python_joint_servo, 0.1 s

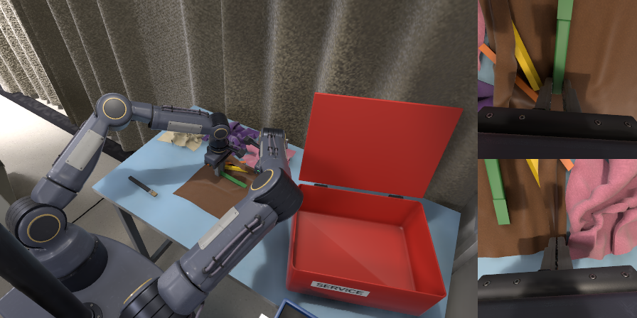R joints 9 61 28 64 -46 58 -64, 653 -136 30, 17 13 -98, 98 0 17, 1. L joints -5 68 29 62 -52 72 -49, 587 23 16, 0 4 -100, -100 6 0, 15. Torso joints 516. Base. Camera -18 -448 868, 59 37 -72, 54 -84 0
right.servo_j([0.159, 1.061, 0.494, 1.108, -0.802, 1.007, -1.109])
right.gripper.move(0.001)
left.servo_j([-0.090, 1.184, 0.513, 1.089, -0.901, 1.249, -0.848])
left.gripper.move(0.015)
torso.move(0.516)
base.move(0.000, 0.000, 0.000)

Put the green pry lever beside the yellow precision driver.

right.servo_j([0.159, 1.060, 0.494, 1.109, -0.803, 1.006, -1.108])
right.gripper.move(0.000)
left.servo_j([-0.091, 1.184, 0.513, 1.089, -0.901, 1.250, -0.848])
left.gripper.move(0.030)
